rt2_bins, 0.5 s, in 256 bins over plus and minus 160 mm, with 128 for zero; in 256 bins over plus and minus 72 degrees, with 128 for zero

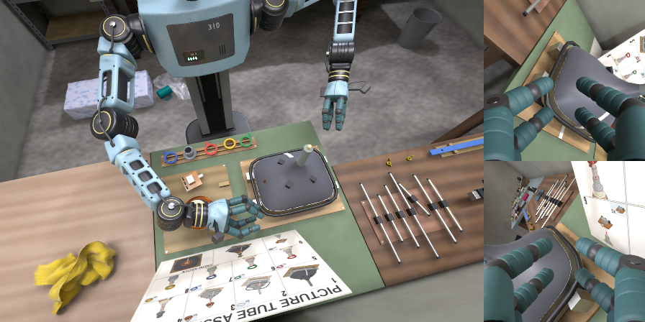R 658 5 119, 23 92 -32, 56 -40 -73, 22, tips 19 -19 131, 19 19 131, -19 19 131, -19 -19 131. L 455 328 140, 79 -32 -53, 26 -60 76, 22, tips 19 19 131, 19 -19 131, -19 -19 131, -19 19 131. Base. Camera 769 -53 723, -42 11 -90, 27 96 -2

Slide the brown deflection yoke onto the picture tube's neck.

0 113 101 152 112 111 147 154 128 116 128 128 140 128 128 140 128 128 116 128 79 140 150 151 123 100 206 128 128 128 128 128 128 128 128 128 128 128 128 128 128 128
